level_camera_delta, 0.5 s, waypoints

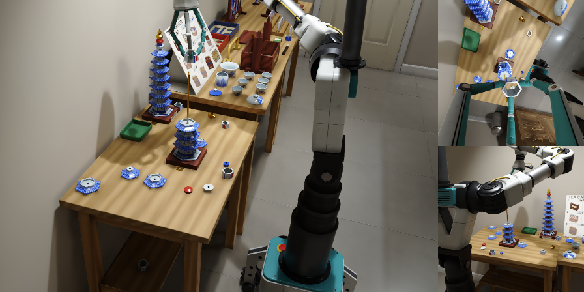R -60 594 1442, 14 98 -17, 90 -19 -40, 37, tips 0 -24 199, 22 13 199, -21 12 199. Base. Camera 979, 3 55 83, 100 -6 0

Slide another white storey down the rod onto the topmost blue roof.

R500495432496484499485t500511497i485491495m513493496 B500500500
